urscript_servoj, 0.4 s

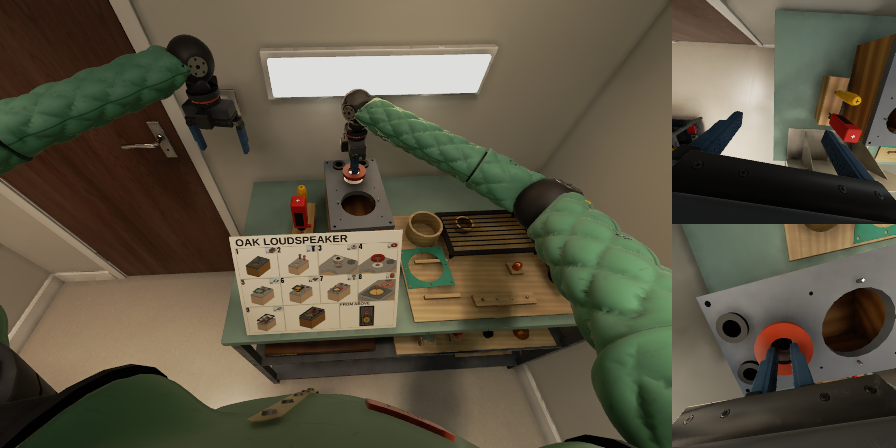R joints 67 18 -72 85 66 -98 -41, 836 46 213, 0 -1 -100, -98 -22 1, 18. L joints 72 65 -68 113 85 -98 46, 705 392 355, 0 0 -100, 0 -100 0, 110. Torso joints 827. Base. Camera 142 16 780, 62 8 -78, 13 -99 0
servoj([1.1620, 0.3149, -1.2529, 1.4760, 1.1552, -1.7059, -0.7237]) # right
rq_move(212) # right
servoj([1.2519, 1.1328, -1.1882, 1.9687, 1.4752, -1.7033, 0.8030]) # left
rq_move(0) # left
set_torso([0.827])
set_base([0.000, 0.000, 0.0000])

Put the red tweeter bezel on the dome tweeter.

servoj([1.1587, 0.3141, -1.2543, 1.4765, 1.1512, -1.7011, -0.7225]) # right
rq_move(192) # right
servoj([1.2511, 1.1339, -1.1880, 1.9676, 1.4755, -1.7021, 0.8012]) # left
set_base([0.000, 0.000, 0.0004])
